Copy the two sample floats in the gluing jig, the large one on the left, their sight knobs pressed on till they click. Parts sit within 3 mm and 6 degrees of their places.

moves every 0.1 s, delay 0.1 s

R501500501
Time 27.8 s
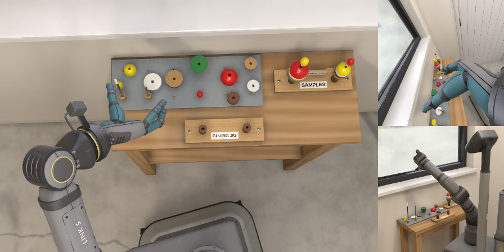C579 R473724311509551586592529474081t513490603i518589604m503590605e466740216

R501499501
R502495503501498500500
R504487505503495500500
R508477508505490500500
R511466510508486500500
R516456513510482500500
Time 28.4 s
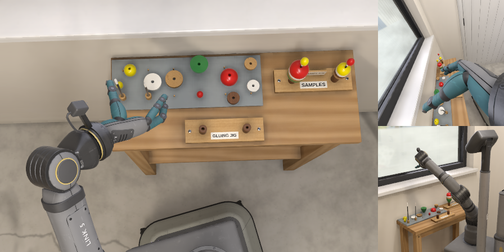C579 R474720312503548588594529480081t513490603i518589604m503590605e467739216

R522446516513479499500
R529437519516477497500
R531435521518474495500
R518444522517468494500e533484496
R493462518514461493500e528489492
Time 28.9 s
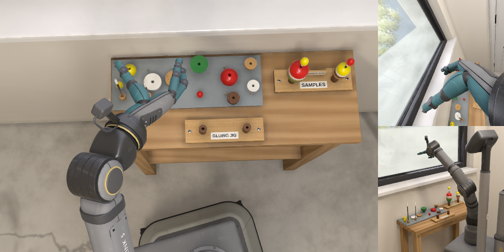C579 R482697319477532592595527514081t513490603i518589604m503590605e478732215

R467478512512456491500e521493488
R449486504513454491500e519496485
R445486497517455492500e518497484
R448482492522458494500e520497485
R458477488526463497500e521497486
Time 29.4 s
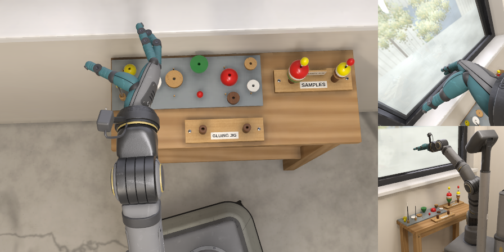C579 R467688321432522570573509568081t513490603i518589604m503590605e487728211

R470475488529471500500e523497488
R485475491530480503500e524497490
R499480498528490505500e526497492
R512488506524499509500e527497495
R520496512511505525500e529497497
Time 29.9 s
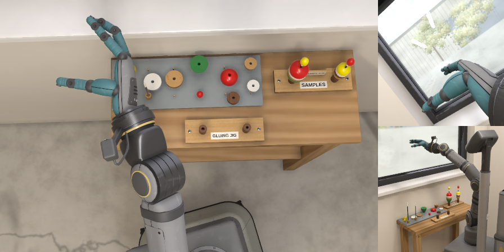C579 R457678316412499548547478586081t513490603i518589604m503590605e496727206

R522501513494504550500e529497498
R528506513483505567500e529498499
R543513514484516558500e526499501
R560525517484532530500e522499502
R570540517480541502500e518500503
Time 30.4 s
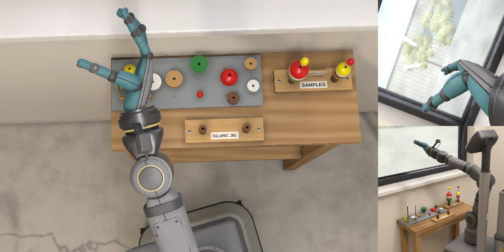C579 R469677321435452559558518579081t513490603i518589604m503590605e507726205

R569555515470542484500e516499504
R562574513460536476500e514499508
R551594514450528471500e510497515
R540612514443519469500e506496522
R530620509438511469500e501495526
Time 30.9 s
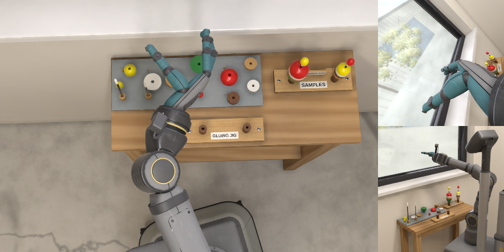C579 R495705328470499595592525530081t513490603i518589604m503590605e514726207

R522619499437504471500e498495528
R513614487438499474500e496495528
R494614475439492477500e492496529
R467611469447487481500e488497529
R443602466460484487500
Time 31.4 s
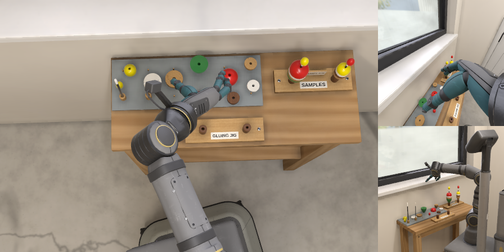C579 R501754325487578562599505515081t513490603i518589604m503590605e513724217

R433587466473485491500
R438571467483487494500
R451556470488490496500
R466542475492492497500
R479528482494495498500
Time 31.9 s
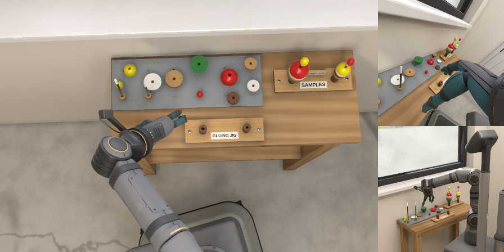C579 R478786311490595531595500532081t513490603i518589604m503590605e507724226

R489515490
R495506496
hold
hold
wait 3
R501499501
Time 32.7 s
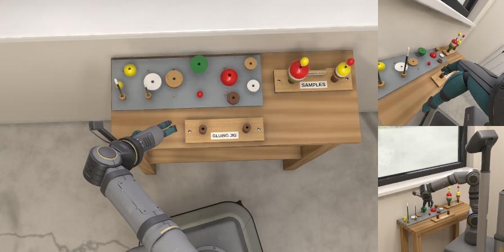C579 R474791307490596526594500535081t513490603i518589604m503590605e505724227

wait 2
R501500501
hold
R501500501
hold
R501500502t500504501i500497501m500496500
R500502504t500509501i500491501m500490500
R500505508t500511501i500489501m500488500
R499507512t500513500i500488500m500488500
R499510515t500511500i500489500m500488500
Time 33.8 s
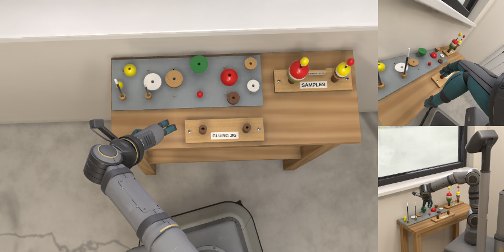C579 R474792308490596526594500535068t513499605i518579606m503580605e504724228

R499511518t500512500i500489500m500488500
R500513519t500513500i500488500m500488500
R499514521t500513500i500489500m500488500
R499515522t500511500i500489500m500489500
R499516523t500504499i500496499m500498499
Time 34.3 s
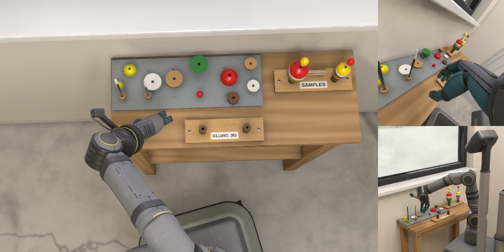C579 R473797315490596526594500535033t513517605i518562606m504562605e500725233

R499515524501499500500t500498500i500498500m500499500
R499515523t500502500i500498500m500498500
R499514523t501509498i500493498m500496499
R499514521t499500500i500499500m500499500
R499513519t500501500i500499500m500499500e487507513
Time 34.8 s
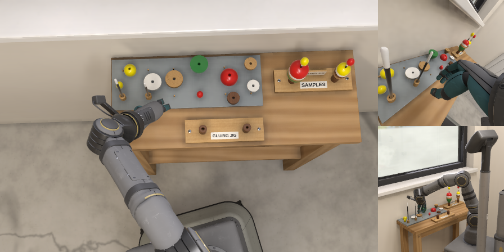C579 R473803324490596527593500535020t513523604i518555604m504557605e495727240

R499511517t500508498i500495499m500497499
R500509514t500499500i500501500m500501500
R500506511t500499500m500500501
R500504507i500504501m500501501
Rt500498501
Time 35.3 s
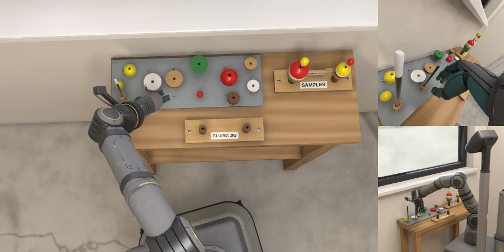C579 R472807330490596527593500536021t513523604i518556605m504557605e491730245

hold
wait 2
R499502505
R497505510
R496506514
R496507514499500500500
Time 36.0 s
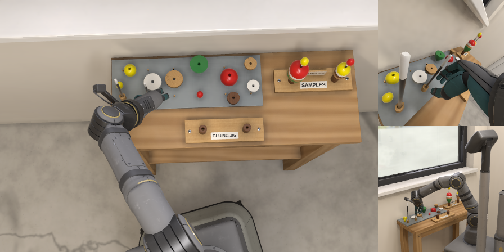C579 R472808331490596527593500536022t513522604i518557605m504557605e490731246

R497505512
R498504509
hold
R499500503
hold
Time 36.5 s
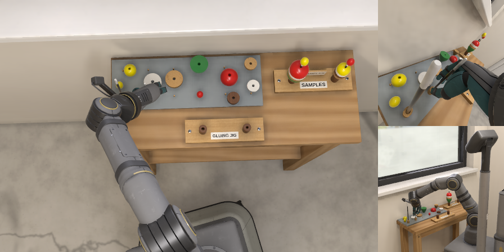C579 R470810336490596526593500536022t513522604i518557605m504557605e487733250

Rt500503500i500498500m500497500
Rt500505500i500496500m500495500
Rt500505500i500496500m500495500
Rt500505500i500495500m500495500
Rt500504500i500495500m500495500
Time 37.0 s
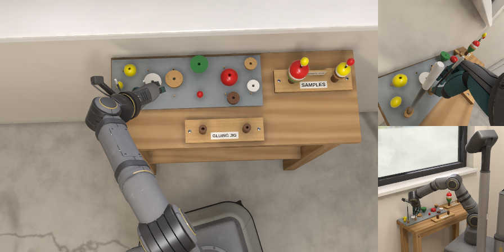C579 R470810336490596526593500536015t513526605i518554605m504553605e487733250

Rt500504500i500495500m500495500
Rt500504500i500495500m500495500
Rt500504500i500495500m500495500
Rt500505500i500495500m500495500
Rt500505500i500495500m500496500
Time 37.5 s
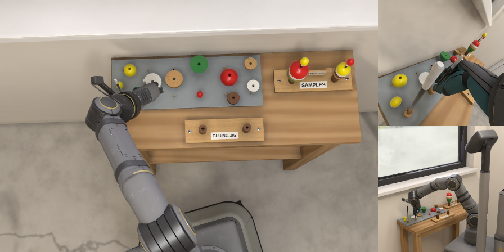C579 R470810336490596526593500536003t513531605i518547605m504546606e487733250

Rt500503500i500497500m500499500
Rt500502499i500498499m500499499
hold
R501499500i500499499
R501496500
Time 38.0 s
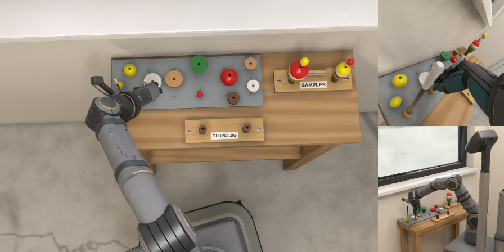C579 R470810336490596526593500536000t513533605i518544605m503543605e487733250

R501492500t500503499i500498499m500498499
R500487501
R500483501
R500481501
R501483500
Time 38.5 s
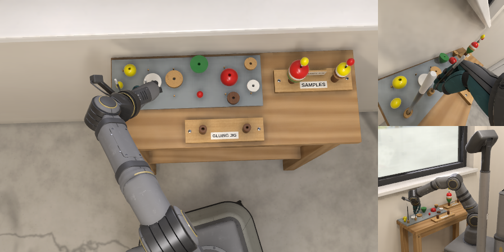C579 R470807336490596526593500536000t513534604i518543605m503543605e488732249

R501487500
R501492500
hold
hold
hold
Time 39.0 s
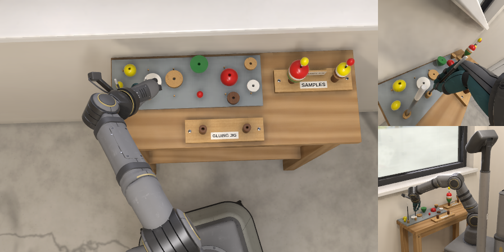C579 R470802336490596526593500536000t513534604i518543605m503543605e489732248

R514497496500503500500
R528494491500505500500
R546491484500509499500
R557489480500511499500
R564488478500513498500
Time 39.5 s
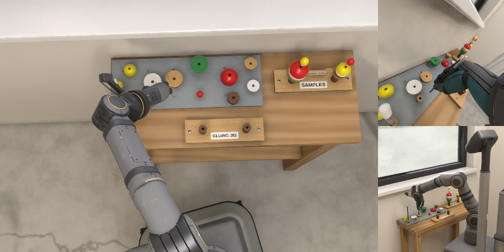C579 R479800333492596527595500530000t513534604i518543605m503543605e492730246

R567487477500515498500
R568487477499516497500
R568488476499516497500
R568488476499516497500
R568488477499515498500
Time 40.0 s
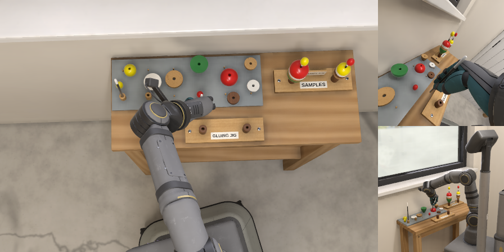C579 R505795324500596528599497511000t513534604i518543605m503543605e502725236

R564488478499514498500
R558489480499512498500
R546492484499509498500
R534494489499506498500
R520497494
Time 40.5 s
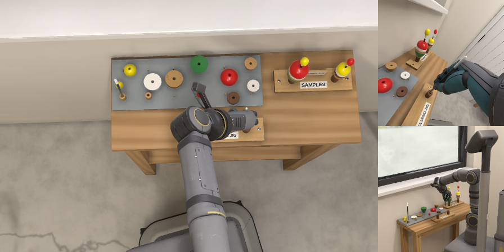C579 R528791316507596526600495494000t513534604i518543605m503543605e509724229

R510498498500502499500
hold
hold
hold
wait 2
R499500500
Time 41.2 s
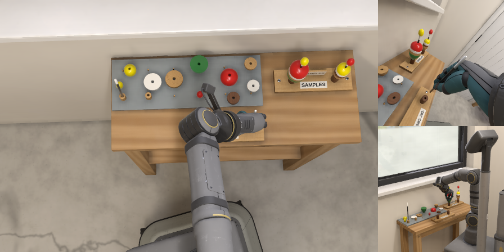C579 R532790315508596526599494492000t513534604i518543605m503543605e509724228

hold
hold
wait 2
R501508501499500500500
R501515501498499501500
R501523500
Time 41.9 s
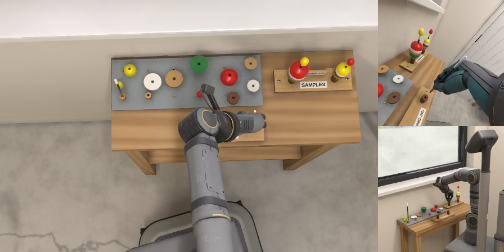C579 R532791314508596526599494492000t513534604i518543605m503543605e509724228

R500524500
R500524500
R500521500
R500518500
R500514500
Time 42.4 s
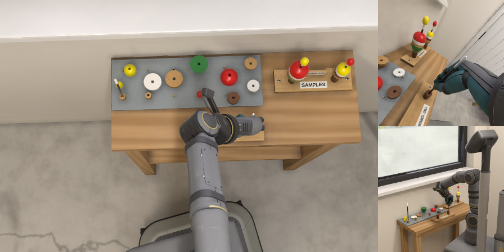C579 R532800314507597524600494493000t513534604i518543605m503543605e508724231

R500509501
hold
hold
hold
hold
R501507500
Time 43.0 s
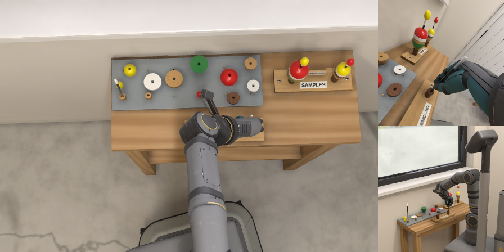C579 R532803314507597525600494493000t513534604i518543605m503543605e507724233

R501513500
R501516500
R500513501m500499500
R500508501t500499500i500502501m500503501
Rt500493500i500509501m500509500
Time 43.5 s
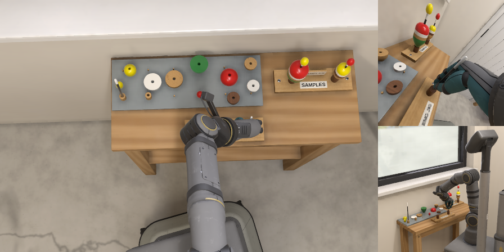C579 R532808314507597524600494493000t513534604i518543605m503543605e506725234

R500502500t500489500i500512500m500510500
Rt500489500i500512500m500509500
Rm500508500
Ri500503500m500505500
hold
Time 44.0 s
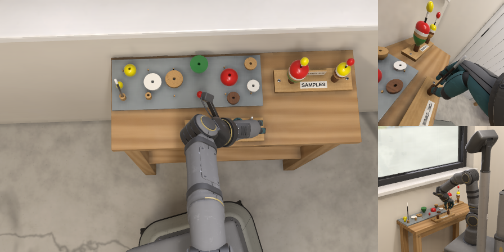C579 R532808314507597525600494493021t513523604i518557605m503555605e506725235

R500499500
R500497494
R499494487
R499492479
R499491477
R499493482
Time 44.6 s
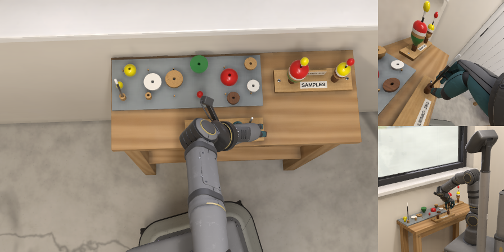C579 R532807311507597525600494493022t513522604i518556605m503557605e508724231

hold
hold
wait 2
Ri499502501m500499500
Rt499493502i498510502m500494497
Rt499481502i497521502m501484482
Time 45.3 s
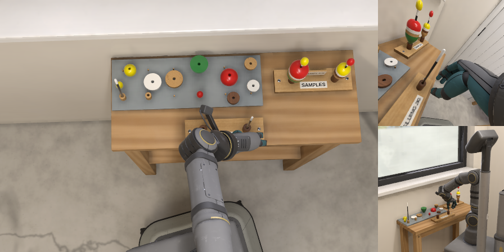C579 R531805306507597525600494493022t513522604i518557605m503557605e510724226

Rt500473500i496526499m502482468
Rt500474497i496523496m502488465
Rm501495474
Rm500498489
Rm500499495
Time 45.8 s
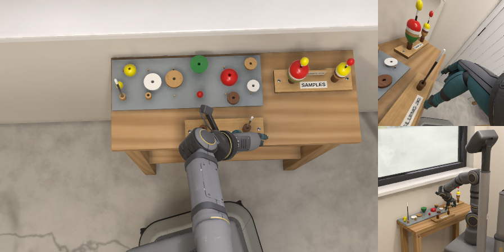C579 R531805306507597525600494493056t512493604i513585605m505538568e510724226

hold
Rm500500498
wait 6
R498500500t500502501i500499500
R486501500502501500500t500511501i500494500
R472502500505502500500t500517501i500489500
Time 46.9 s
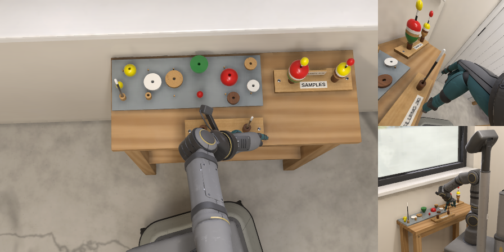C579 R531805306507597525600494493058t512490603i513584605m505536563e510724226

R460504503508502500500
R456505508510502500500t500511500i500490500
R461506518511502500500t500503500i500497500
R470506527512502501500t500503500i500496500m500500498
R485507538513501501500t500503500i500497500m501500500
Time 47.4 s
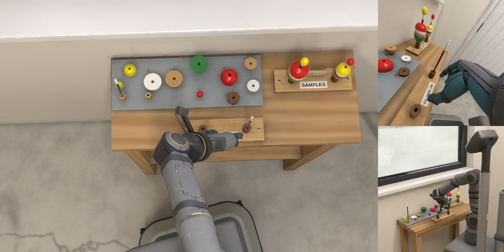C579 R517807309509593535599495489034t512507604i513571606m505536562e507724229

R499507546514500501500i500498500m500500499
R515507553514499500500t500501500i500498500m500500501
R526507557515499500500t500502500i500497500
R536507559515498500500m500500499e487512534
R541506558514498500500t500501500i500499500m500500501
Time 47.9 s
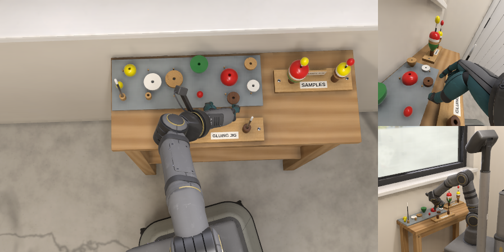C579 R518809329508585552599498488029t512510604i513568605m505536562e501726241

R543505555513497500500i500501500
R542503550513497500500m500500501
R535503539511498500500
R527502528510498500500
R517501516
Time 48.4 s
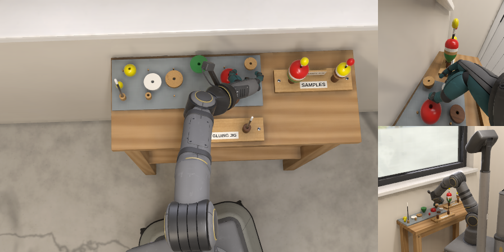C579 R533811349506576565600500491029t512511604i513568605m505536563e498732254

R509500508
hold
hold
hold
R501504503
R501508506501500500500
